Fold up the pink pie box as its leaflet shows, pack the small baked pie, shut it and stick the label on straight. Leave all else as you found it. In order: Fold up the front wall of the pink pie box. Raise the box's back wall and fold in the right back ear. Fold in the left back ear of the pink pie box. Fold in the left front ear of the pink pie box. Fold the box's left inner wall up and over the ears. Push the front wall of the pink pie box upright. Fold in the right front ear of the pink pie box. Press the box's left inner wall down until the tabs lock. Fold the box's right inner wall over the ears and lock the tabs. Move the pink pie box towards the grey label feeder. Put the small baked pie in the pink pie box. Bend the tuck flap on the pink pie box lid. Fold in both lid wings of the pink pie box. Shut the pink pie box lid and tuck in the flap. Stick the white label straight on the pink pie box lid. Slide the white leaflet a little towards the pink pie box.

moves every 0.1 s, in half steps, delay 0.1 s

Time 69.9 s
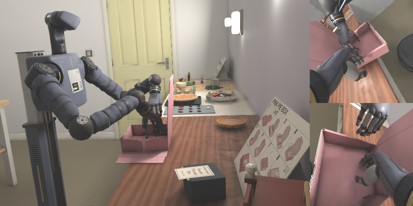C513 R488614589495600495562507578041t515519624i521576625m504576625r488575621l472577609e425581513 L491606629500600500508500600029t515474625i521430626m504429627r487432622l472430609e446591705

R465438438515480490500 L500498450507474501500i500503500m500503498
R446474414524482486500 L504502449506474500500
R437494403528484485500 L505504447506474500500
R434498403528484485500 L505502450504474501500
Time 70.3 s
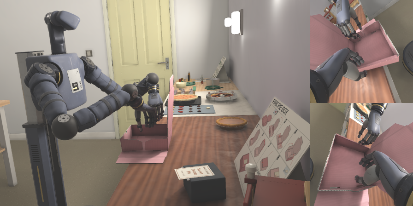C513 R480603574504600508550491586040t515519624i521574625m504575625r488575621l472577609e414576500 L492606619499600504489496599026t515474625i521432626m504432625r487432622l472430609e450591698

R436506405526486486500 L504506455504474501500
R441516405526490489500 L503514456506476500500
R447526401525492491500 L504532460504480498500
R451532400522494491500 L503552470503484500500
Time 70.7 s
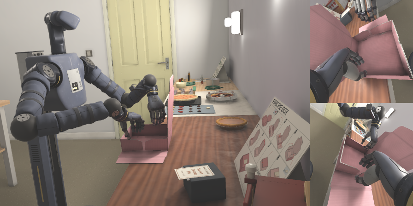C513 R467604554513595528540469586040t515519624i521574625m504575625r488575621l472577609e385570485 L493608608497600508471492595026t515474625i521433626m504432625r487432622l472430609e452593689

R451534403522494491500 L501568484500490500500
R451534406524494489500 L500570497
R451534406524494489500 L500556503
R454532411521496492500e469496501 L501540501
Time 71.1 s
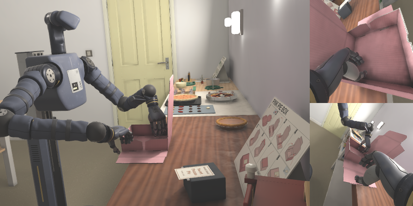C513 R456611533519587545534451581040t515519624i521574625m504575625r488575621l472577609e368563482 L493622606497600508465491593026t515474625i521433626m504432625r487432622l472430609e448597687

R470520445513496495500e486498501 L500532500
R489508482 L499530501i500499500
L499530504
Li501495501
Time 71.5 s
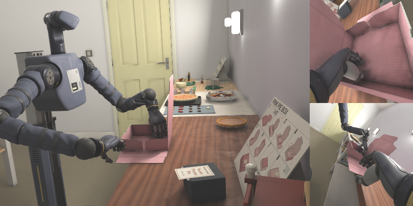C513 R451614523521583552530444577040t515519624i521574625m504575625r488575621l472577609e363563483 L493625604498600506465494593023t515474625i521437624m504434624r487432622l472430609e446599687

L497528509i501493502
hold
Li501492503m499497502
Li501491503
R506500503 Li501490503m499496503
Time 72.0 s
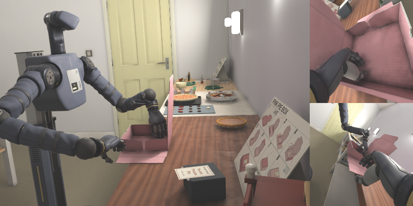C513 R451614524521583552530444577040t515519624i521574625m504575625r488575621l472577609e364563483 L493625605498600505465494594023t515474625i521437624m504434624r487432622l472430609e445599687

R507502501 Li501489503
Li501489503
Li501488503m499496503
Li501487503
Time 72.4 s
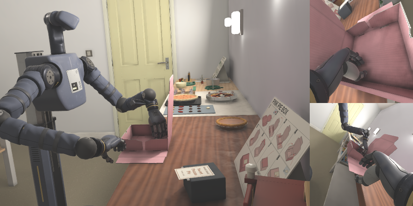C513 R451614524521583552530444577040t515519624i521574625m504575625r488575621l472577609e364564483 L493625605499600505465495594024t515474625i521436625m504434625r487432622l472430609e445599688

Lm499495502
R494508489504504498500t500497500i500503500m500503500r500503500l500503500 Li501486503
R479520470510508495500e469520512 Li501485503
R475536468515512492500e461550527 Lm500495502
R481550488521516489500e463574542 Li501485502
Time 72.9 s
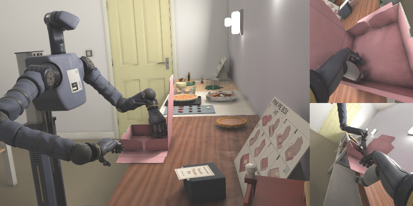C513 R448617520525580555532440573045t515517624i521577625m504577625r488577621l472580609e361565484 L493625605499600505465495594024t515474625i521435625m504433625r487432622l472430609e445599688

R493554505524518486500e469584553 Li501484502m500496502
R496556510525518485500e475588562
R496556510525518485500e483586569
R495556512524518486500e490580573 Li501483502
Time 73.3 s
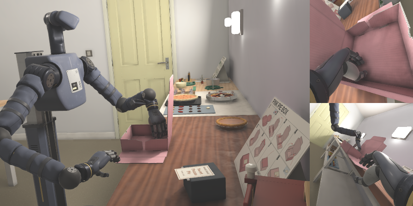C513 R446628521541565564533424556046t515516624i521577625m504577625r488578621l472580609e354582495 L493625605499600505465495594025t515474625i521435625m504432625r487432622l472430609e445599688

R496556516524518486500e499576578
R501558520524518486500e507576586 Li501482502
R511552538519514488500e516564580
R526540563512510492500
